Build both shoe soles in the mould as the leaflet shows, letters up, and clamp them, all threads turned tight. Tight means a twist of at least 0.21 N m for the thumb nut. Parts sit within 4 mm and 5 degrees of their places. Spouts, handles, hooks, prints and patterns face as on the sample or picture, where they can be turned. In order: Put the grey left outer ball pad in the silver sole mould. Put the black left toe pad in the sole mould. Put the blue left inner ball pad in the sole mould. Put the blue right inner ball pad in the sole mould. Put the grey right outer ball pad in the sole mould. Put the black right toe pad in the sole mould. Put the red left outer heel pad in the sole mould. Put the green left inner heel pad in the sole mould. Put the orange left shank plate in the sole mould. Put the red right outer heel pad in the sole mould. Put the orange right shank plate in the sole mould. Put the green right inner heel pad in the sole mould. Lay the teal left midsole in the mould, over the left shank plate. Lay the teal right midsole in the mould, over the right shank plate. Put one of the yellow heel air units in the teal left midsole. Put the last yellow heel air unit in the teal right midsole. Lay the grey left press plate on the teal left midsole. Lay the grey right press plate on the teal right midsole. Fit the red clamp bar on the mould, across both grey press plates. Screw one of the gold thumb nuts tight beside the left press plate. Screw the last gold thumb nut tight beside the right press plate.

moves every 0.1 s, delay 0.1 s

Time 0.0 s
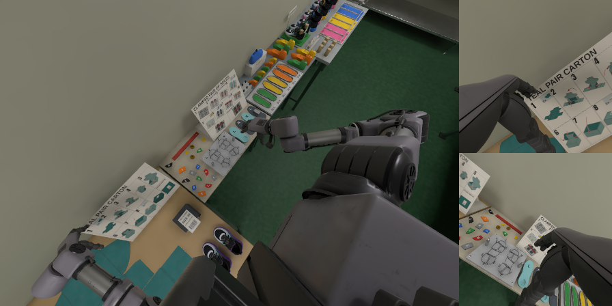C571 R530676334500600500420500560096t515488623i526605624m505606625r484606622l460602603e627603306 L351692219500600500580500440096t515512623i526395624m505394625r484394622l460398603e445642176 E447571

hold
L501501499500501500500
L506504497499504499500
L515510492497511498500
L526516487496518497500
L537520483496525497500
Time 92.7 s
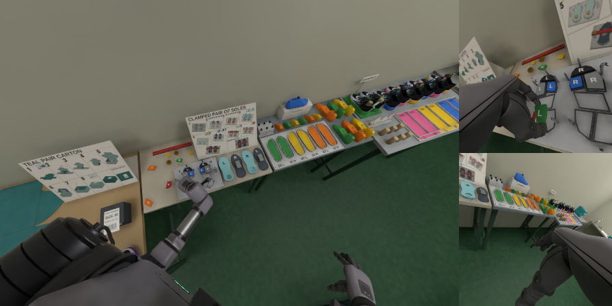C564 R595674214500600500553500585096t515488623i526605624m505606625r484606622l460602603e575602115 L444720305500600500577500436020t515479624i522431626m505457569r489459561l473461555e432651217 E532564

L499518501500501500500t500495500
L500515500
L499510500
L499506500
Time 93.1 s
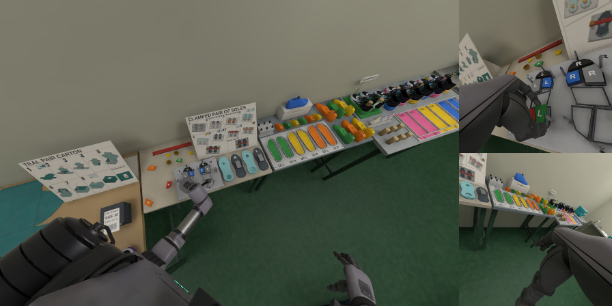C564 R595674214500600500553500585096t515488623i526605624m505606625r484606622l460602603e575602115 L443727306500600500576500435020t514480625i522431626m505457569r489459561l473461555e431652219 E532564

L500504500
hold
hold
L500500500
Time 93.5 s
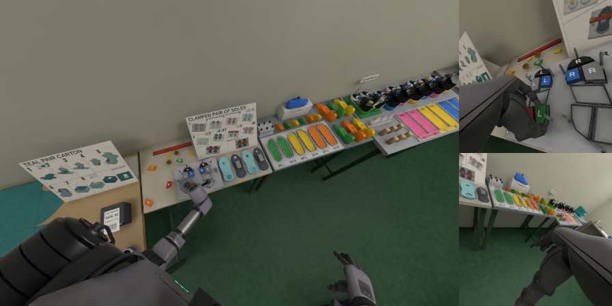C564 R595674214500600500553500585096t515488623i526605624m505606625r484606622l460602603e575602115 L443729306500600500576500435020t514480625i522431626m505457569r489459561l473461555e431652220 E532564

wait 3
Lt501496499i500503499
L500501500t500498500i500501500
Lt500501500i500499500
L500501500
Lt500501500
Lt500501500i500499500
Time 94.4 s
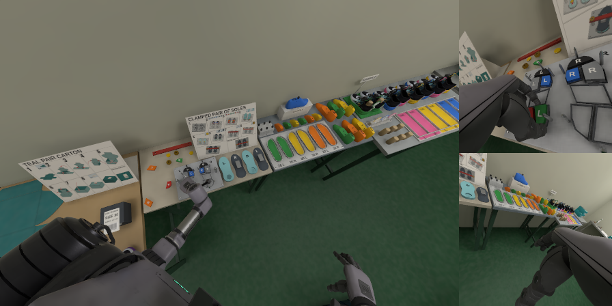C564 R595674214500600500553500585096t515488623i526605624m505606625r484606622l460602603e575602115 L443729306500600500576500435022t514481625i523430626m505457569r489459561l473461555e431652220 E532564

Lt500503500i500497500
Lt501505500i501492500m500500501r500500501l500500501
Lt501507500i501489500m500500503r500501503l500501502
Lt501508500i501490500m500500504r500501504l500501503
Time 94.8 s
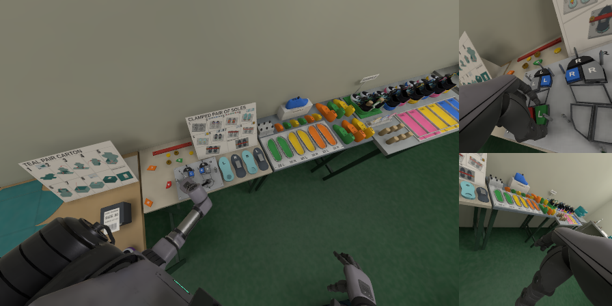C564 R595674214500600500553500585096t515488623i526605624m505606625r484606622l460602603e575602115 L443729306500600500576500435025t514483625i523428626m505457569r489459561l473461555e431652220 E532564

Lt500504500m500500504l500501503
Li500498500r500500502
hold
L500496500r500500501
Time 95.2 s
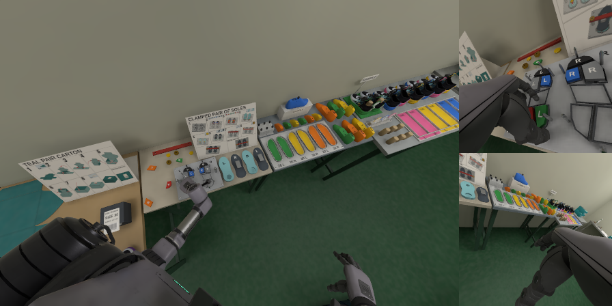C564 R595674214500600500553500585096t515488623i526605624m505606625r484606622l460602603e575602115 L443729306500600500576500435038t515490625i524417626m505457573r489460565l473463559e431652220 E532564

L500491500m500500501
L497483501
L492476503499499501500
L483469508500497501500
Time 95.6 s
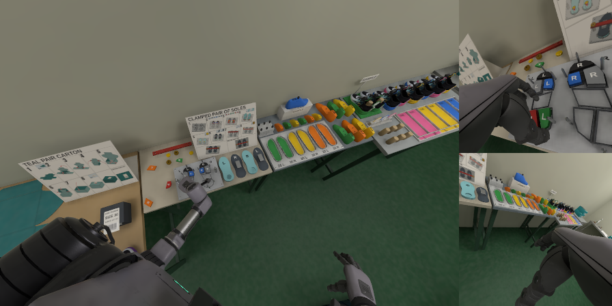C564 R596675212500600500553500585096t515488623i526605624m505606625r484606622l460602603e576603113 L443726305500600500576500435038t515490625i524417626m505457574r489460566l473463559e431652217 E532564

L474466513500494500500
L465469515500493500500
L460474518500492500500
L458483518500491500500
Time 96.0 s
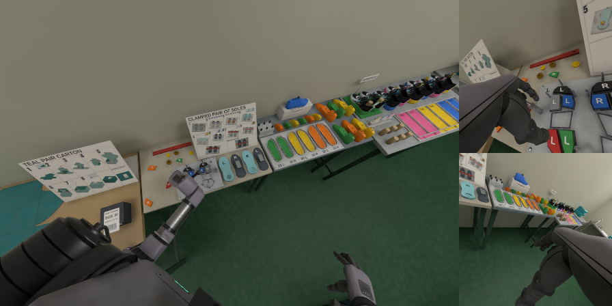C564 R595675212500600500553500585096t515488623i526605624m505606625r484606622l460602603e576603113 L431712310500600500581500442038t515490625i524417626m505457574r489460566l473463559e422652219 E532564

L457489519500491500500
L456496520500491501500
L457501520499491501500
L457507520500490501500
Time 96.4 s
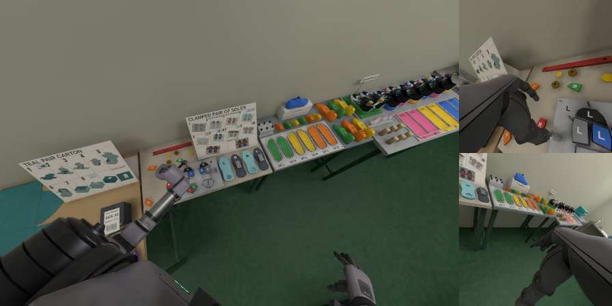C564 R595674214500600500553500585096t515488623i526605624m505606625r484606622l460602603e575602115 L416707318500600500587500451038t515490625i524417626m505457574r489460566l473463559e404648231 E532564

L456512520500490500500
L457518518500491500500
L457523519500491500500
L458527518500492501500
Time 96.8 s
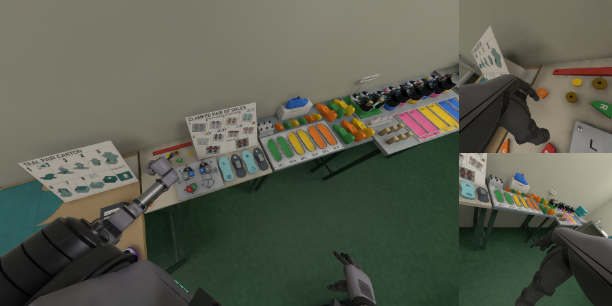C564 R595674214500600500553500585096t515488623i526605624m505606625r484606622l460602603e575602115 L398712326500600499593500463038t515490625i524417626m505457574r489460566l473463559e393643243 E532564

L459528518500492501500
L460528517500492500500
L463526516501492500500
L471521513501494500500
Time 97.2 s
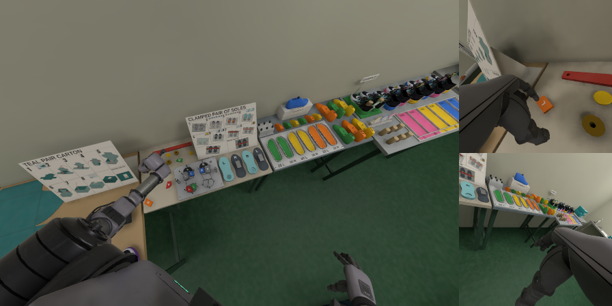C564 R595674214500600500553500585096t515488623i526605624m505606625r484606622l460602603e575602115 L379725335501600499597499476038t515490625i524417626m505457574r489460566l473463559e393642253 E532564

L482514508500496501500
L491508504500498501500
L497504501
hold
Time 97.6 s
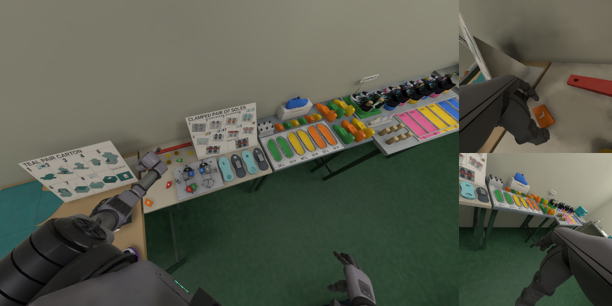C564 R596675212500600500553500585096t515488623i526605624m505606625r484606622l460602603e576603113 L372731336500600499598500481038t515490625i524417626m505457574r489460566l473463559e398643259 E532564

hold
hold
L500506500i500502500
L500510500t500498500i499505500
L501509500
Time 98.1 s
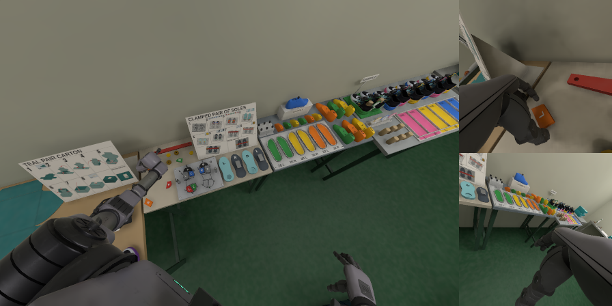C564 R595674214500600500553500585096t515488623i526605624m505606625r484606622l460602603e575602115 L372732338500600499598500481037t515490625i524418626m505457574r489460566l473463559e398642261 E532564

L501504500501500500500i499505500
Lt500498500i499505500
Li499506500
Lt500497500i499506500
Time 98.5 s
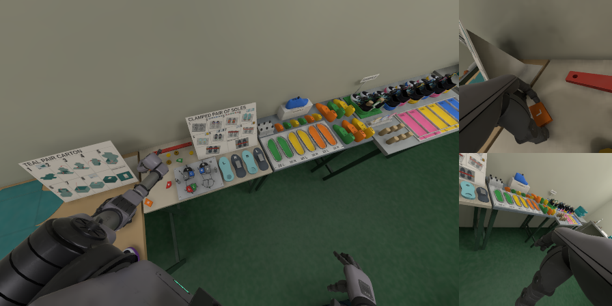C564 R595674214500600500553500585096t515488623i526605624m505606625r484606622l460602603e575602115 L372733338500600500598500481032t515488625i523424626m505457574r489460566l473463559e400643262 E532564

Lt500497500i499506500
Lt500496500i499506500
L500501500t501498499i500504499
Lt501495499i500505498m500500497r500500498l500500498
Lr500500497
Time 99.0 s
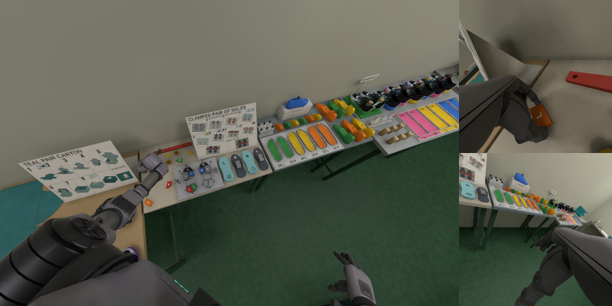C564 R595674214500600500553500585096t515488623i526605624m505606625r484606622l460602603e575602115 L372733338500600500598501481028t515487625i523430626m505457574r489460566l473463559e400643262 E532564

Lt500493499i499506499m500500497l500500497
Lm500500497r500500497
L502497499500502500500
L507493497500508500500t501494500m500500497r500499498l500499499
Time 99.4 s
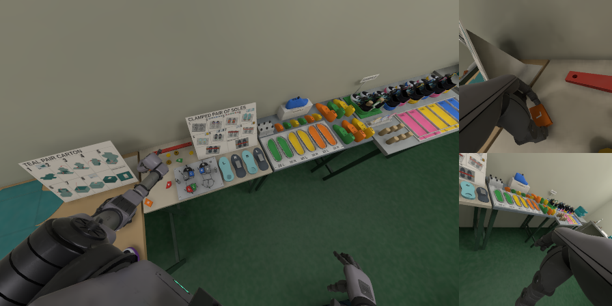C564 R595674214500600500553500585096t515488623i526605624m505606625r484606622l460602603e575602115 L372733338500600500598500481027t514485624i522430626m505457570r489460562l473463556e401643262 E532564

L514485495500517500500
L522476492500527500500
L530468489500535499500
L534465488500539499500
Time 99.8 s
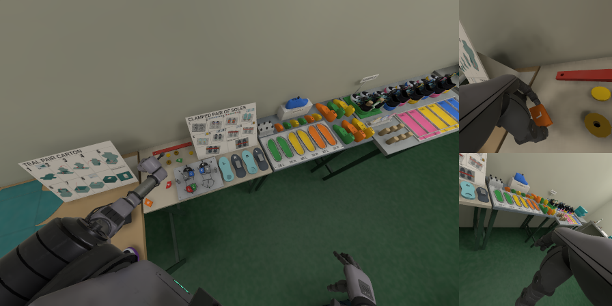C564 R595675212500600500553500585096t515488623i526605624m505606625r484606622l460602603e576603113 L379727334499600500589501455027t514485624i522430626m505457568r489459561l473462555e393643251 E532564

L537463488500542499500
L537465488500543500500
L537470487500544499500
L537478487500543499500
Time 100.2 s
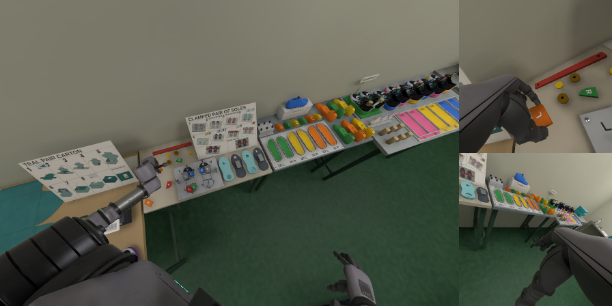C564 R595674214500600500553500585096t515488623i526605624m505606625r484606622l460602603e575602115 L393712330499600500550501413027t514485624i522430626m505457568r489459561l473462555e377632240 E532564

L538485487500544499500
L538492488500543499500
L538496488499545499500
L536499488499543499500
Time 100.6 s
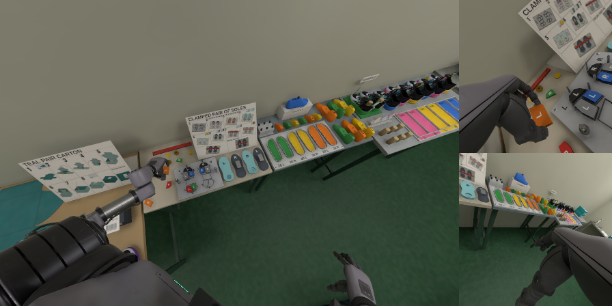C564 R595674214500600500553500585096t515488623i526605624m505606625r484606622l460602603e575602115 L407706325500600500498500400027t514485624i522430626m505457568r489459561l473462555e369623237 E532564

L536499488500543499500
L538500488500543499500
L537501489500543499500
L535504489500541499500
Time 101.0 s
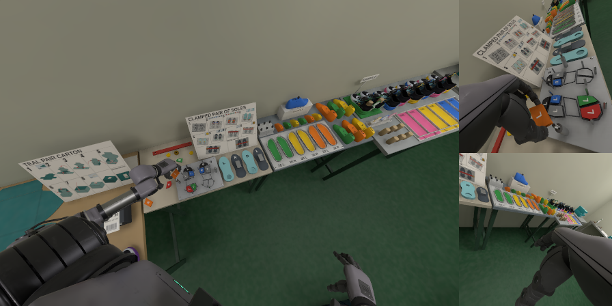C564 R595674214500600500553500585096t515488623i526605624m505606625r484606622l460602603e575602115 L424706319500600500435500424027t514485624i522430626m505457568r489459561l473462555e368623239 E532564

L530508491500536499500
L526514492499529499500
L517520495499519499500
L509524498500510499500
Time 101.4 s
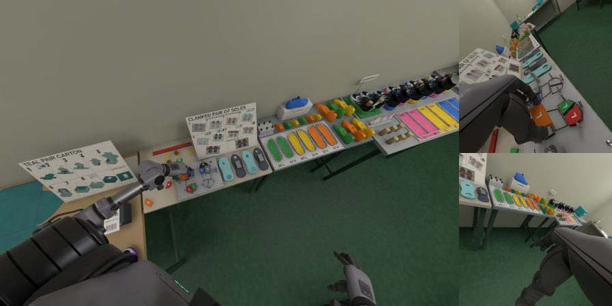C564 R595674214500600500553500585096t515488623i526605624m505606625r484606622l460602603e575602115 L435711315500600500408500461027t514485624i522430626m505457568r489459561l473462555e373628244 E532564

L503522499500504500500
L501516500
L500510500
L500505500
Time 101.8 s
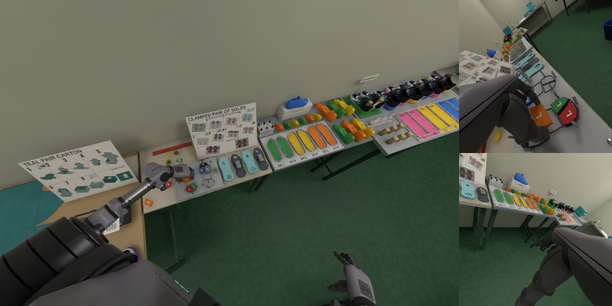C564 R596675212500600500553500585096t515488623i526605624m505606625r484606622l460602603e576603113 L437720313500600500406500466027t514485624i522430626m505457568r489459561l473462555e381636242 E532564

hold
hold
hold
L501505500
L502511500
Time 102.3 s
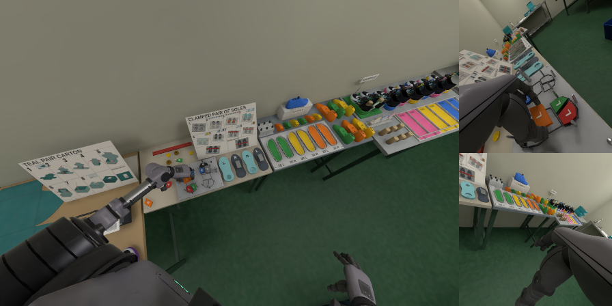C564 R595674214500600500553500585096t515488623i526605624m505606625r484606622l460602603e575602115 L437720315500600500406500466027t514485624i522430626m505457568r489459561l473462555e382635244 E532564

L504517500
L504519500
L502515500
L501510500
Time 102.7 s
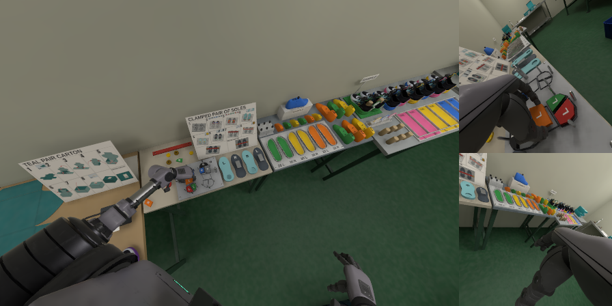C564 R595674214500600500553500585096t515488623i526605624m505606625r484606622l460602603e575602115 L438726315500600500406500466027t514485624i522430626m505457568r489459561l473462555e387639244 E532564

L500506500
L500504500
hold
hold
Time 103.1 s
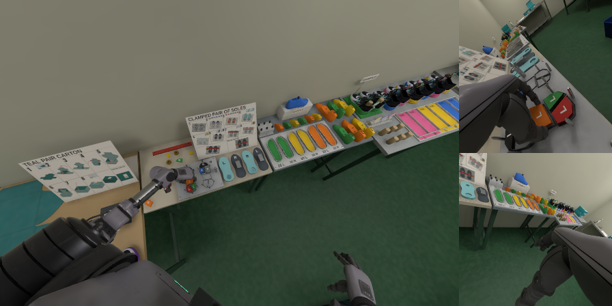C564 R596675212500600500553500585096t515488623i526605624m505606625r484606622l460602603e576603113 L439730313500600500406500466027t514485624i522430626m505457568r489459561l473462555e390642242 E532564

hold
Lt501497500i500503500
Lt500501500i500501500
Li500499500
Lt500501500
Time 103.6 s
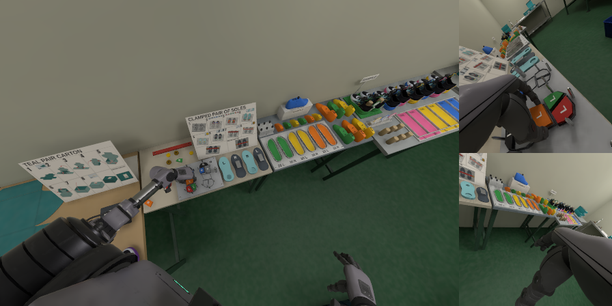C564 R595674214500600500553500585096t515488623i526605624m505606625r484606622l460602603e575602115 L438729315500600500406500466028t514487624i523430626m505457568r489459561l473462555e389641244 E532564

Li500499500
Lt500501500i500499500
Lt500505500i500495500
Lt500504500i501492500m500500503r500501503l500500502
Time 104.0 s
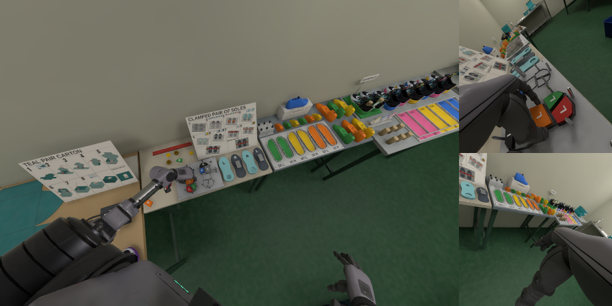C564 R595674214500600500553500585096t515488623i526605624m505606625r484606622l460602603e575602115 L438729315500600500406500466030t514487625i523429626m505457568r489459561l473462555e389641244 E532564

Lt501502500m500500505r500501504l500501503
Lt500499500m500500505l500501503
L500497500t500498500r500500502l500500502
L500492500t500497500m500500502r500500502
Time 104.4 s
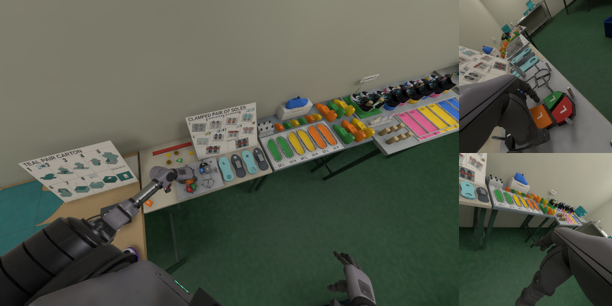C564 R595674214500600500553500585096t515488623i526605624m505606625r484606622l460602603e575602115 L438729315500600500406500466036t515491625i523421626m505457572r489460564l473462558e389641244 E532564

L500483500t500497500l500500501
L500473500
L499465501
L498462501
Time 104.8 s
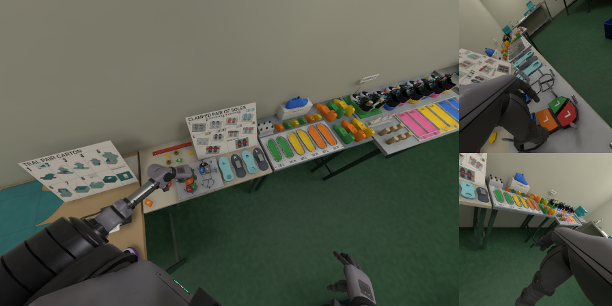C564 R596675212500600500553500585096t515488623i526605624m505606625r484606622l460602603e576603113 L439722313500600500406500466033t515487625i523421626m505457574r489460566l473462559e385639241 E532564

L492465499500501500500
L481474497500503500500
L468484495499505500500
L456493495499507500500
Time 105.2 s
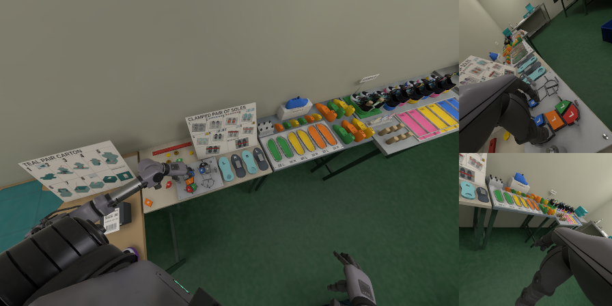C564 R595675212500600500553500585096t515488623i526605624m505606625r484606622l460602603e576603113 L433709313500600500405500468033t515487625i523421626m505457574r489460566l473462559e372627245 E532564

L449498494500508499500
L447501493500509499500
L452502494500508500500
L463504496499506500500
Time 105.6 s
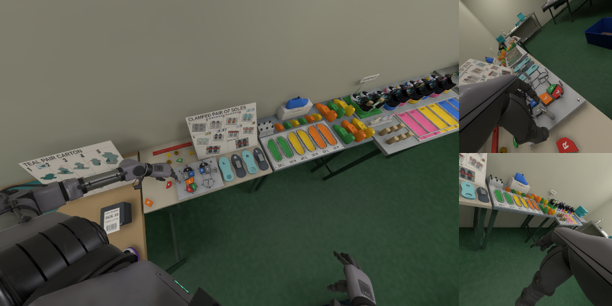C564 R595674214500600500553500585096t515488623i526605624m505606625r484606622l460602603e575602115 L413707312500600500402500480033t515487625i523421626m505457574r489460566l473462559e359603260 E532564

L475510497499504500500
L488518498
L496527498
L500533499
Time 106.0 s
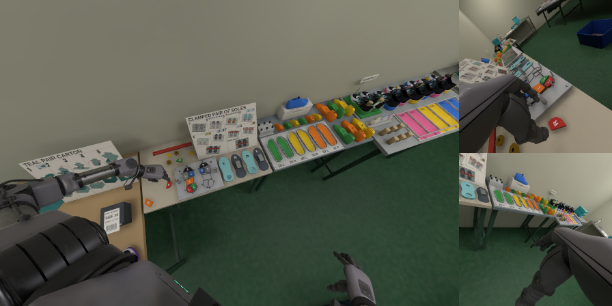C564 R595674214500600500553500585096t515488623i526605624m505606625r484606622l460602603e575602115 L404711311500600500401500484033t515487625i523421626m505457574r489460566l473462559e359601262 E532564

L501534500
L501533500
L501527499
L500519499
